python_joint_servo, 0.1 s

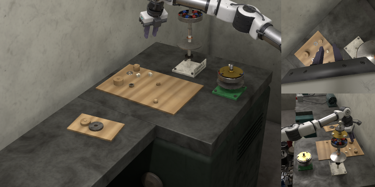R joints 37 104 -89 43 -96 88 48, 951 -222 1048, 25 -23 -94, -67 -75 0, 29. Torso joints 617. Base. Camera 306 1464 1856, 33 -79 -52, -93 -37 -3
arm.servo_j([0.640, 1.813, -1.551, 0.748, -1.677, 1.530, 0.833])
arm.gripper.move(0.029)
torso.move(0.617)
base.move(0.000, 0.000, 0.000)

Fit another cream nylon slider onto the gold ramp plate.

arm.servo_j([0.643, 1.768, -1.565, 0.808, -1.691, 1.481, 0.845])
